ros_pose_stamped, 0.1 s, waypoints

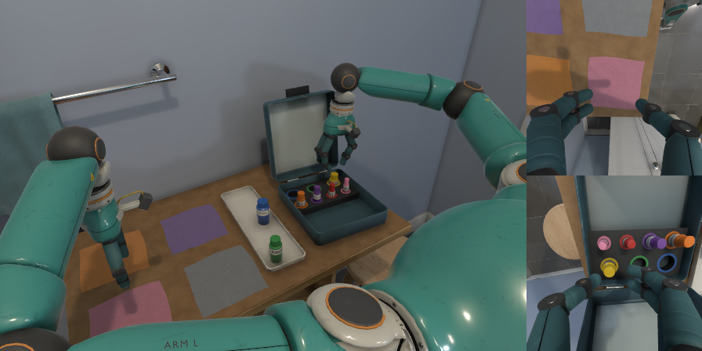R 545 -183 101, 0 7 -100, 18 98 6, 36, tips 0 -27 145, 12 26 147, -12 26 147. L 472 419 140, 0 1 -100, -99 11 0, 59, tips 0 39 145, 12 -38 147, -12 -38 146. Camera -40 427 593, 71 -45 -54, -56 -83 -5
right_pose: {position: {x: 0.5450, y: -0.1833, z: 0.1008}, orientation: {x: -0.093, y: -0.995, z: -0.033, w: 0.002}}
right_gripper: {position: 0.0360}
right_thumb: {thumb_x: 0.0000, thumb_y: -0.0272, thumb_z: 0.1451}
right_index: {index_x: 0.0115, index_y: 0.0256, index_z: 0.1468}
right_middle: {middle_x: -0.0115, middle_y: 0.0261, middle_z: 0.1467}
left_pose: {position: {x: 0.4718, y: 0.4187, z: 0.1402}, orientation: {x: -0.669, y: 0.744, z: 0.005, w: 0.002}}
left_gripper: {position: 0.0594}
left_thumb: {thumb_x: 0.0000, thumb_y: 0.0388, thumb_z: 0.1452}
left_index: {index_x: 0.0115, index_y: -0.0376, index_z: 0.1466}
left_middle: {middle_x: -0.0115, middle_y: -0.0376, middle_z: 0.1463}

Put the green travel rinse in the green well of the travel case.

right_pose: {position: {x: 0.5255, y: -0.1367, z: 0.1064}, orientation: {x: -0.096, y: -0.995, z: -0.029, w: 0.004}}
right_gripper: {position: 0.0361}
right_thumb: {thumb_x: 0.0000, thumb_y: -0.0275, thumb_z: 0.1451}
right_index: {index_x: 0.0115, index_y: 0.0261, index_z: 0.1468}
right_middle: {middle_x: -0.0115, middle_y: 0.0266, middle_z: 0.1466}
left_pose: {position: {x: 0.4719, y: 0.4181, z: 0.1405}, orientation: {x: -0.672, y: 0.741, z: 0.003, w: 0.002}}
left_gripper: {position: 0.0590}
left_thumb: {thumb_x: 0.0000, thumb_y: 0.0391, thumb_z: 0.1452}
left_index: {index_x: 0.0115, index_y: -0.0377, index_z: 0.1467}
left_middle: {middle_x: -0.0115, middle_y: -0.0380, middle_z: 0.1463}
